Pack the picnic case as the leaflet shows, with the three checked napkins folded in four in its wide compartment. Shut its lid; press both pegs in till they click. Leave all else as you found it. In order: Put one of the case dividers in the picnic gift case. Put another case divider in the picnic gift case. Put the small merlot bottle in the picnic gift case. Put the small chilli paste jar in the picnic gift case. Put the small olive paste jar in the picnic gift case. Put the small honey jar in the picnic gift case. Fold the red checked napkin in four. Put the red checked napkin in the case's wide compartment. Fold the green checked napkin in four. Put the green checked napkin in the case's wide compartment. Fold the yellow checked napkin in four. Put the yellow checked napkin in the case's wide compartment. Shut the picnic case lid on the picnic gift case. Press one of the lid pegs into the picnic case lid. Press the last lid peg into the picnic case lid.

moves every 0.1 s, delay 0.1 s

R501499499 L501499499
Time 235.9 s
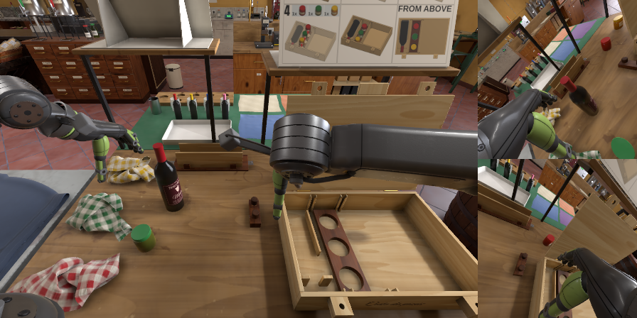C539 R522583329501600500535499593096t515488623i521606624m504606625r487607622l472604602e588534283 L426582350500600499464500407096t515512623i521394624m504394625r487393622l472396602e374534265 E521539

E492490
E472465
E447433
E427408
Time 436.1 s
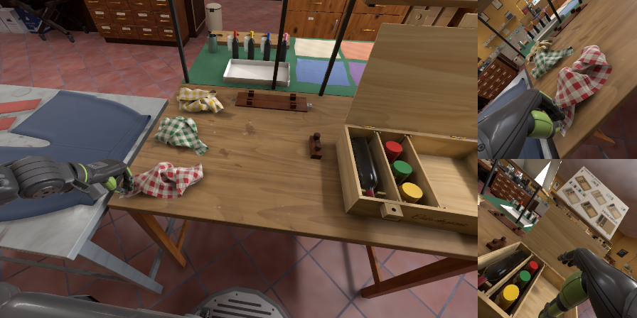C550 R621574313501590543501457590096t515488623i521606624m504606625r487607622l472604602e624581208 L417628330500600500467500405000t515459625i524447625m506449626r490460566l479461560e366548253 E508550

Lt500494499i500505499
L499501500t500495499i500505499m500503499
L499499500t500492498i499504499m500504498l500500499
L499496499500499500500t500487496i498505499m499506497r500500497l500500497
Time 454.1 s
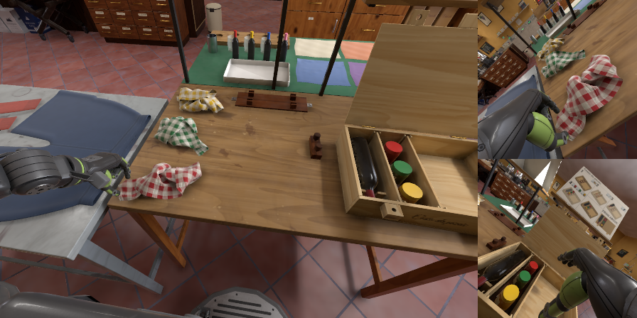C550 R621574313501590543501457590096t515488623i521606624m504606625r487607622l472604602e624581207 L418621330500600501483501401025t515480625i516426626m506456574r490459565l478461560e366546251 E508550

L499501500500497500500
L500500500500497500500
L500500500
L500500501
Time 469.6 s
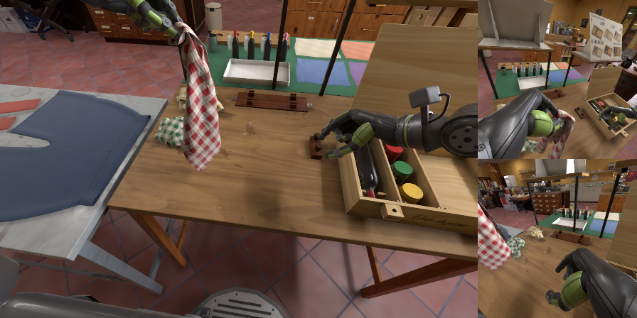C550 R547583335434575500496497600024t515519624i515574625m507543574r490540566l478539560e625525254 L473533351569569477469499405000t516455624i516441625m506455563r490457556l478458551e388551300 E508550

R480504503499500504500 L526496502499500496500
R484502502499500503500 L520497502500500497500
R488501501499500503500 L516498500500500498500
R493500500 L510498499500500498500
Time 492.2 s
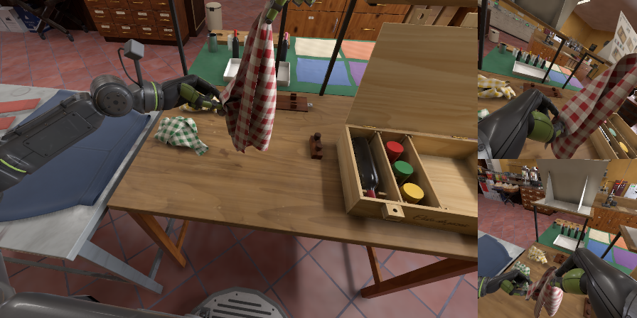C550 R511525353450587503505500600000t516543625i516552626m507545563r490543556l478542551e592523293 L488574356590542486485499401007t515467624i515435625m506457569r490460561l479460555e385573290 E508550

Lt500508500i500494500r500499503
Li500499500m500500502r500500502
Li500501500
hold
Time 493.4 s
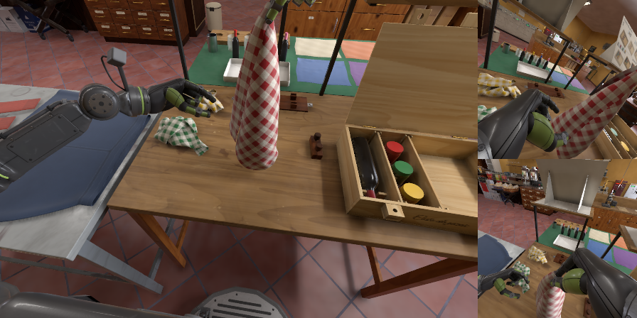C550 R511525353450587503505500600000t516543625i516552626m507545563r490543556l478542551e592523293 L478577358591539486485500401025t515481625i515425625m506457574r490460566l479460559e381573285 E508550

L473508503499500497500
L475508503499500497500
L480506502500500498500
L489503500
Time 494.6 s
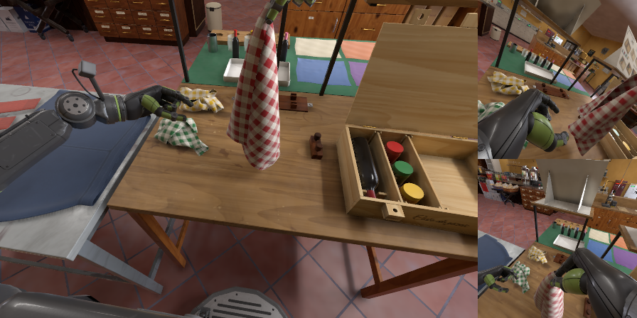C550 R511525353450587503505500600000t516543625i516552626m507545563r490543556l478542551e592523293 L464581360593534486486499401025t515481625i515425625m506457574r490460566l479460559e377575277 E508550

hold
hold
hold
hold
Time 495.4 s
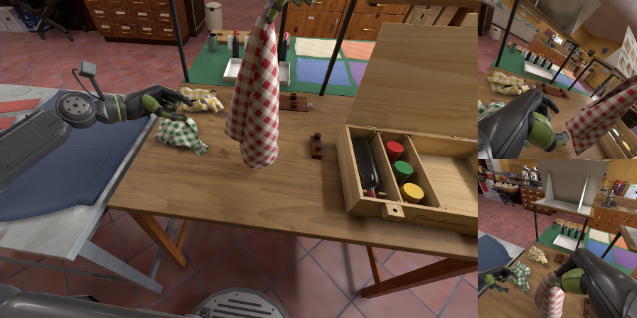C550 R511525353450587503505500600000t516543625i516552626m507545563r490543556l478542551e592523293 L464581360593534486486499401025t515481625i515425625m506457574r490460566l479460559e377575277 E508550

hold
hold
hold
hold
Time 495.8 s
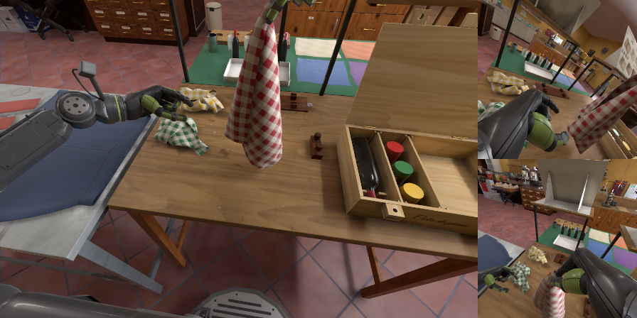C550 R511525353450587503505500600000t516543625i516552626m507545563r490543556l478542551e592523293 L464581360593534486486499401025t515481625i515425625m506457574r490460566l479460559e377575277 E508550

hold
hold
hold
hold
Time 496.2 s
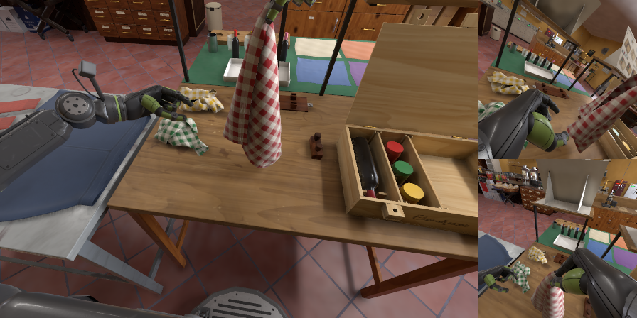C550 R511525353451587503505500600000t516543625i516552626m507545563r490543556l478542551e592523293 L464581360593534486486499401025t515481625i515425625m506457574r490460566l479460559e377575277 E508550

hold
hold
hold
hold
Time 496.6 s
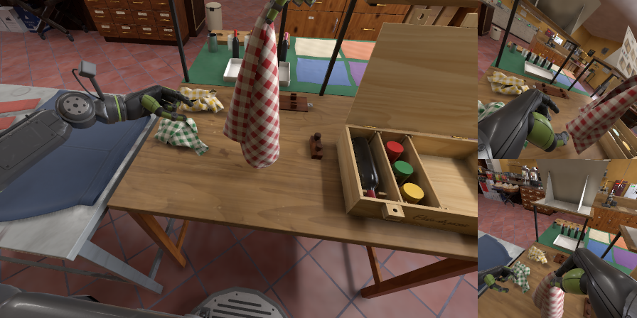C550 R511525353450587503505500600000t516543625i516552626m507545563r490543556l478542551e592523293 L464581360593534486486499401025t515481625i515425625m506457574r490460566l479460559e377575277 E508550

hold
hold
hold
hold
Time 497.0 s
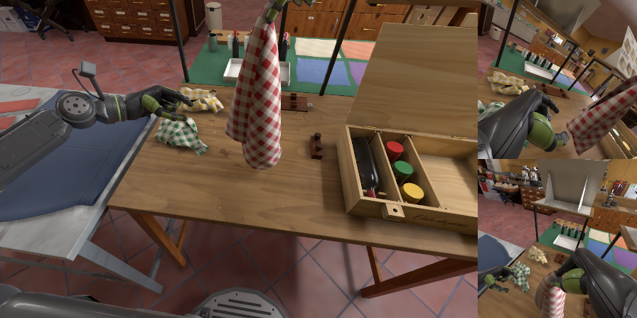C550 R511525353450587503505500600000t516543625i516552626m507545563r490543556l478542551e592523293 L464581360593534486486499401025t515481625i515425625m506457574r490460566l479460559e377575277 E508550

hold
R501499499500498501500
R501499499500496501500
R501499499500494500500
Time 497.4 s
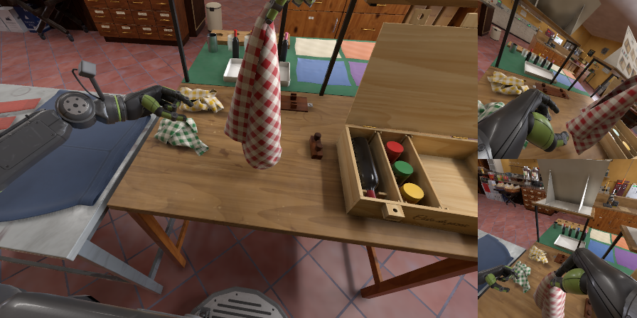C550 R511525353450586501503500600000t515543625i516552626m507545563r490543556l478542551e593523293 L464581360593534486486499401025t515481625i515425625m506457574r490460566l479460559e377575277 E508550

R501498499500492500500
R501498499500490500500
R501499500500489500500
R501498500500489500500e499504502
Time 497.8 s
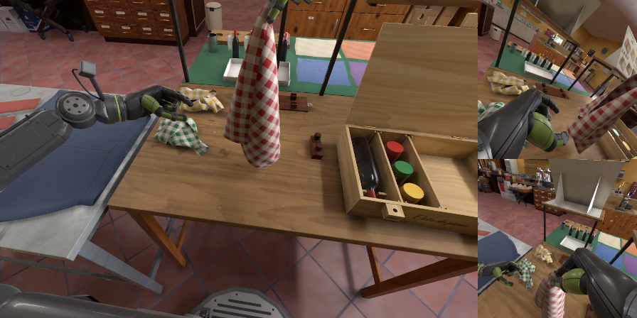C550 R511525353450587495490500599000t515543625i516552626m507545563r490543556l478542551e592525294 L464581360593534486486499401025t515481625i515425625m506457574r490460566l479460559e377575277 E508550

R501498499500489500500
R501498499500489500500
R501499499500489501500
R501498500500489501500
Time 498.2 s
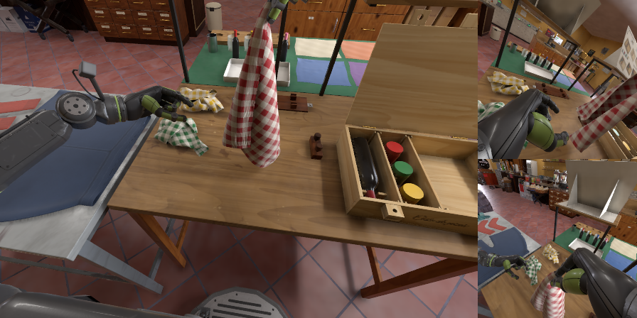C550 R511525353452587487473500596000t514543625i516552626m507545563r490543556l478542551e591527296 L464582360593534486486499401025t515481625i515425625m506457574r490460566l479460559e377575277 E508550

R501498500500489500500
R500498499500489500500
R500498499500489500500
R501498499500489500500
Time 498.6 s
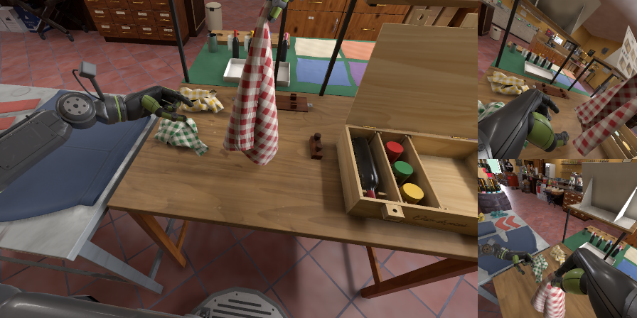C550 R511524353455587479458500591000t514544625i516552626m507545563r490543556l478542551e588529298 L464582360593534486486499401025t515481625i515425625m506457574r490460566l479460559e377575277 E508550

R501498499500489500500
R500498499500489500500
R500498499500489500500
R501499499500489500500
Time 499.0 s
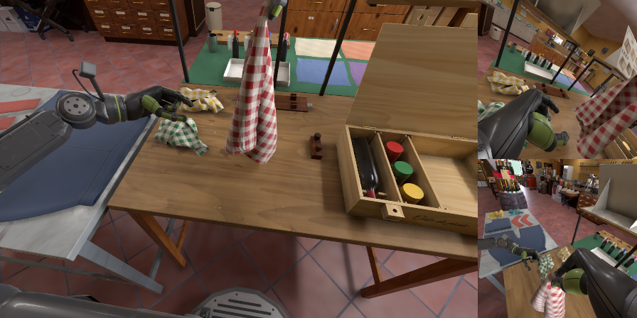C550 R511524353459587471443500582000t513544625i516552626m507545563r490543556l478542551e584529300 L464582360593534486486499401025t515481625i515425625m506457574r490460566l479460559e377575277 E508550

R501499499500489500500
R500498499500490500500
R500498499500492500500
R501498499500494500500
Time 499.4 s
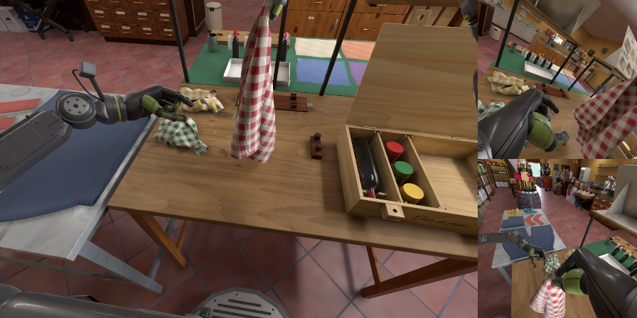C550 R511524353464587465431500572000t513544625i517552626m506545563r490543556l478542551e579528302 L464582360593534486486499401025t515481625i515425625m506457574r490460566l479460559e377575277 E508550

R501498499500496500500
hold
hold
R502499498
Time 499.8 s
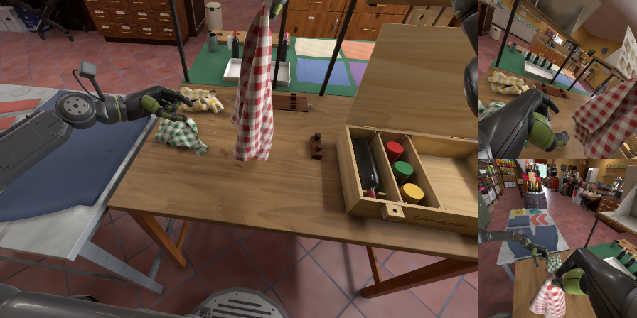C550 R511524353466587463427500568000t513544625i517552626m506545563r490543556l478542551e576527302 L464582360593534486486499401025t515481625i515425625m506457574r490460566l479460559e377575277 E508550

hold
hold
hold
hold
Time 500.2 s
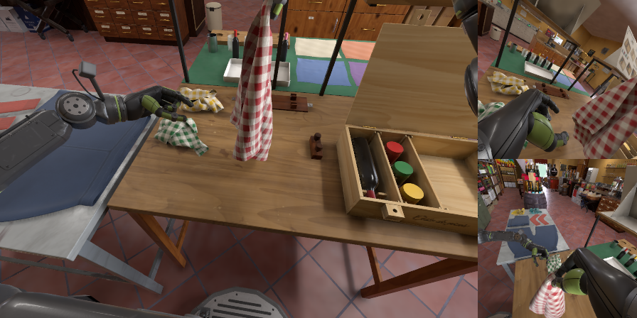C550 R511524353466587464427500569000t513544625i517552626m506545563r490543556l478542551e576528302 L464582360593534486486499401025t515481625i515425625m506457574r490460566l479460559e377575277 E508550

hold
hold
hold
hold
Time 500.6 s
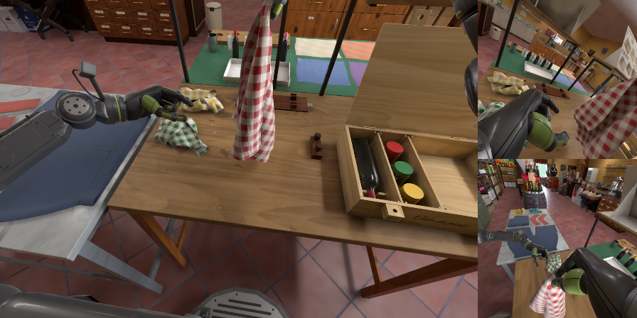C550 R511524353466587464427500569000t513544625i517552626m506545563r490543556l478542551e576528302 L464582360593534486486499401025t515481625i515425625m506457574r490460566l479460559e377575277 E508550

L502499496500497500500t500495500i500504500
L503500493500493500500
L504501489500489500500t500495500i500504500
L505501486500486499500t500496500i500504500
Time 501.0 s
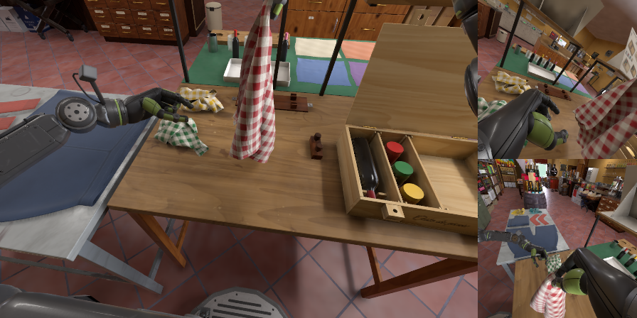C550 R511524353466587464427500569000t513544625i517552626m506545563r490543556l478542551e576528302 L465582358594534493493499400020t515477625i515428625m506457574r490460566l479460559e376573275 E508550

L504500487500487499500t500499500i500501500
L504499490500491499500t501491498i501508499m500500499r500500499l500500499
L505500491500493499500t500499500i499502500m500499500r499500500l500501500
L506500492500492499500t500493499i500506499m500500499r500500499l500500499
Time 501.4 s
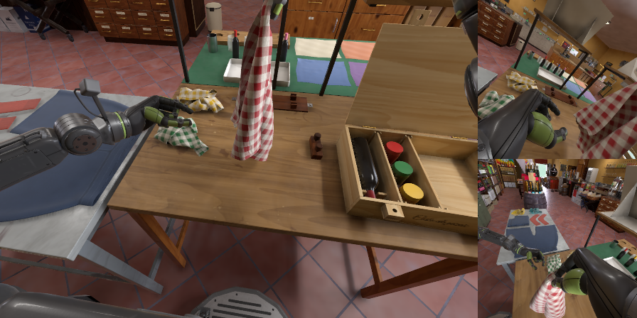C550 R511524353466587464427500569000t513544625i517552626m506545563r490543556l478542551e576528302 L467582354594533508509499400011t515471624i516433625m506457574r490460566l479461559e372565270 E508550

L507500490500489500500t499503501i499498501m500500501r500500501l500500501
L508500489501486499500
L508500490501483499500e513544494
L509500492501483499500t500502500
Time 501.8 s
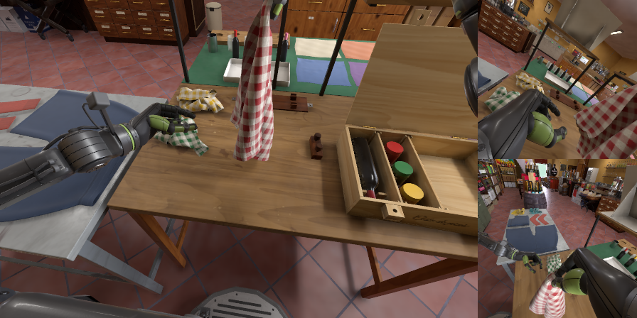C550 R511524353466587464427500569000t513544625i517552626m506545563r490543556l478542551e576528302 L470583350591532525526500404013t515472625i515432626m506457574r490460566l479461560e373573267 E508550

L510500493501483499500
L510501493501484499500
L511501493501484499500
L512502494501484499500
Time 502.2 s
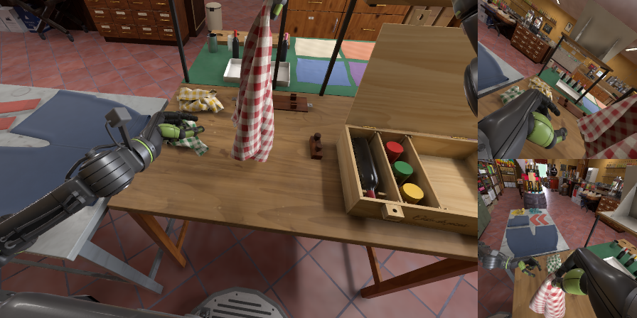C550 R511524354466587464427500569000t513544625i517552626m506545563r490543556l478542551e576528302 L473584349583530547550500413014t515474624i515432626m506457574r490460567l479461560e383594267 E508550

L513502494501484499500
L513502494501484499500e544534510
L514502494501484499500e547530510
L515501494501484499500e550526509
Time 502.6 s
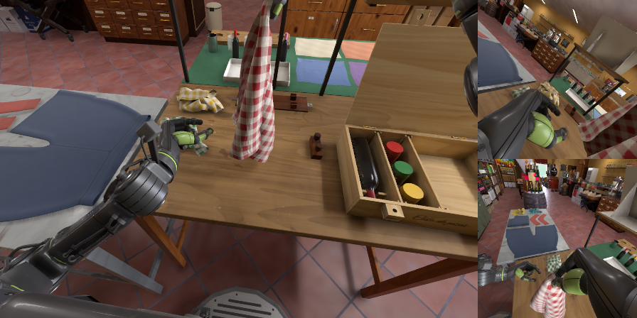C550 R511524354466587464427500569000t513544625i517552626m506545563r490543556l478542551e576527302 L477584347570528566569500428014t515474624i515432626m506457574r490460567l479461560e400611271 E508550

L516501495501484500500
L517501495501484500500
L520500495501488499500
L522499496500493499500
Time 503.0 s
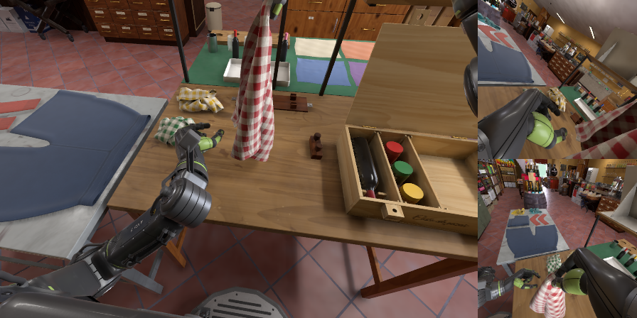C550 R511524353466587464427500569000t513544625i517552626m506545563r490543556l478542551e575527302 L484585346552526581584500446015t515474624i515432626m506457574r490460567l479461560e422621274 E508550

L523499498500497500500e528502509
L524498499e520497514
L518499499e513496512
L511499499e508498506
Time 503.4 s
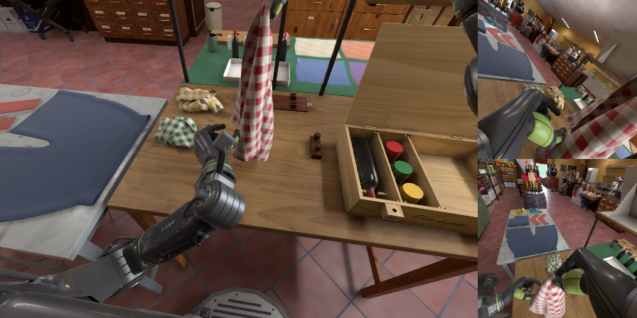C550 R511524353466587464427500569000t513544625i517552626m506545563r490543556l478542551e575527302 L494585345549526583586500450015t515474624i515432626m506457574r490460567l479461560e435622278 E508550

L505499499
hold
L500499499
hold
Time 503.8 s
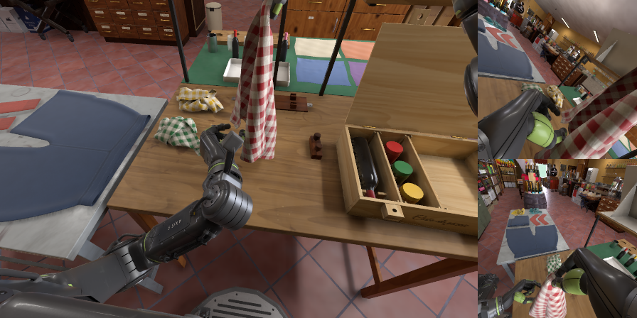C550 R511523353466587464427500569000t513544625i517552626m506545563r490543556l478542551e575527302 L496585345549526583586500449015t515474624i515432626m506457574r490460567l479461560e438622279 E508550

hold
hold
hold
hold
